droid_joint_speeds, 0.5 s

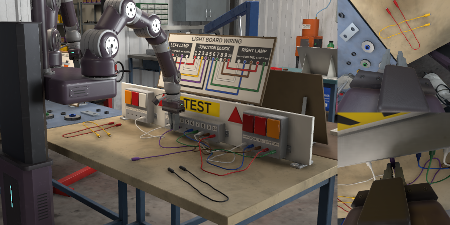R joints -11 42 56 52 -2 26 14, 497 -106 58, 8 0 -100, -1 -100 0, 11. L joints 40 12 24 114 16 31 -99, 329 374 260, 9 -11 -99, -71 -71 1, 21. Torso joints 872. Base. Camera -802 -1442 530, 67 71 -21, 73 -69 0

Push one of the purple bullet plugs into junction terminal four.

[0.03, 0.16, -0.15, -0.14, 0.01, 0.13, -0.04, 1.00, -0.01, 0.01, 0.00, -0.01, -0.01, 0.00, 0.01, 0.77, 0.000, -0.001, 0.000, 0.001]
